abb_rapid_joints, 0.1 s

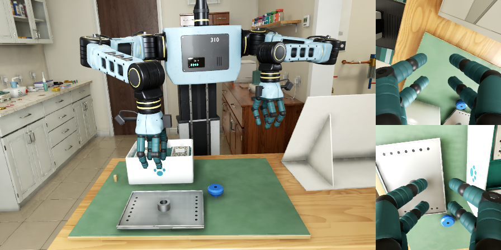R joints 90 41 -101 77 -86 81 53, 549 -244 129, -4 1 -100, -95 30 4, 27, tips 18 -22 131, 19 22 131, -19 22 131, -19 -22 131. L joints 78 45 -82 116 -98 92 83, 416 134 160, 1 -1 -100, 97 23 1, 28, tips 18 22 131, 19 -23 131, -19 -22 131, -19 22 131. Torso joints 776. Base. Camera 1193 -246 416, -95 14 -29, 16 99 -4
T_ROB_R: MoveAbsJ [90.4,41.4,-101.3,77.3,-85.8,80.7,52.8], vmax, fine, tool0;
T_ROB_R: g_MoveTo 27.2;
T_ROB_R: Set_thumb [18.4,-21.8,131.0];
T_ROB_R: Set_index [18.6,21.6,130.9];
T_ROB_R: Set_middle [-18.6,21.5,130.8];
T_ROB_R: Set_ring [-18.6,-21.6,131.2];
T_ROB_L: MoveAbsJ [78.2,45.4,-82.4,115.9,-98.4,92.2,83.2], vmax, fine, tool0;
T_ROB_L: g_MoveTo 28.2;
T_ROB_L: Set_thumb [18.2,21.8,130.9];
T_ROB_L: Set_index [18.6,-22.6,130.8];
T_ROB_L: Set_middle [-18.6,-22.0,130.7];
T_ROB_L: Set_ring [-18.6,22.1,130.8];
Set_torso [775.8];
Set_base [0.0,0.0,0.0];

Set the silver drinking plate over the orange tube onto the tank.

T_ROB_R: MoveAbsJ [85.0,29.0,-100.9,56.3,-86.3,76.7,40.2], vmax, fine, tool0;
T_ROB_R: g_MoveTo 27.5;
T_ROB_R: Set_thumb [18.4,-21.9,131.0];
T_ROB_R: Set_index [18.6,21.9,130.7];
T_ROB_R: Set_middle [-18.6,21.8,130.9];
T_ROB_R: Set_ring [-18.6,-21.7,130.6];
T_ROB_L: MoveAbsJ [78.2,45.5,-82.4,115.9,-98.3,92.1,83.2], vmax, fine, tool0;
T_ROB_L: g_MoveTo 28.0;
T_ROB_L: Set_thumb [18.2,21.7,130.9];
T_ROB_L: Set_index [18.6,-22.5,130.9];
T_ROB_L: Set_middle [-18.6,-21.8,130.8];
T_ROB_L: Set_ring [-18.6,22.0,130.9];
Set_base [-0.1,0.1,0.0];
